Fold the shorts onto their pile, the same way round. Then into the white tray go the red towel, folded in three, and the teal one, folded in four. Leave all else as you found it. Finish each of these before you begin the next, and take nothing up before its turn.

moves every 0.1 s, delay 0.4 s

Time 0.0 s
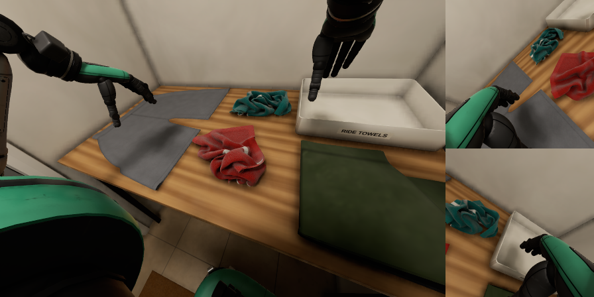C545 R546539336500600500552500586096t515488623i521606624m504606625r487607622l472604602e585519253 L432543342500600500448500415096t515512623i521394624m504394625r487393622l472396602e381552274 E532532

hold
E490501
E466504
E433507
E401511
E380513
E375513
E386512
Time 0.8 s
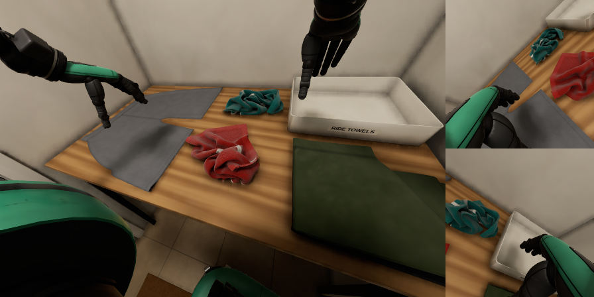C546 R538538339500600500545500589096t515488623i521606624m504606625r487607622l472604602e583519259 L424543337500600500454500411096t515512623i521394624m504394625r487393622l472396602e378552266 E528533

E414509
E449506
hold
hold
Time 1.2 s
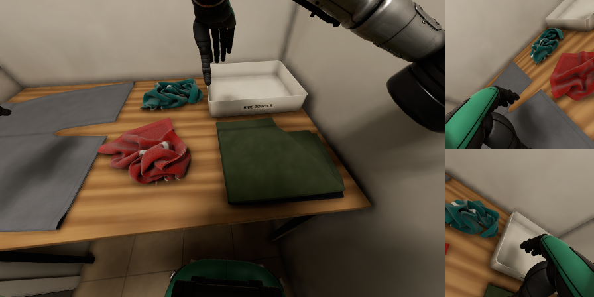C552 R483537347500600500500500600096t515488623i521606624m504606625r487607622l472604602e560518296 L382542292500600500500500400096t515512623i521394624m504394625r487393622l472396602e374551207 E499536

hold
hold
hold
hold
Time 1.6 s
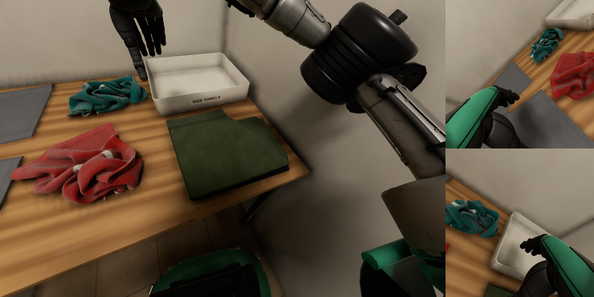C553 R457537341500600500477500597096t515488623i521606624m504606625r487607622l472604602e543518309 L371542265500600500522500402096t515512623i521394624m504394625r487393622l472396602e382551181 E486537

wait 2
R500501500e501498499 Le502498497
Re502496498 L500501500
Re502494497 Le504493494
Re502494497 Le504492493
Re503492496 Le505490492
Re503492495 L500501500e506490492
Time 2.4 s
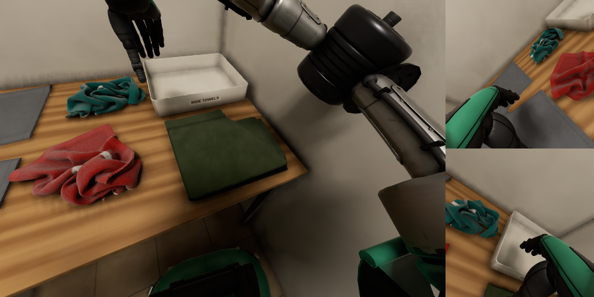C552 R457539341500600500477500597096t515488623i521606624m504606625r487607622l472604602e543519309 L371543265500600500523500403096t515512623i521394624m504394625r487393622l472396602e382552180 E486537

R500501500e503489494 Le506488491
Re503488494 Le506486490
Re503488494 Le507485489
Re503487493 L500501500e507484489
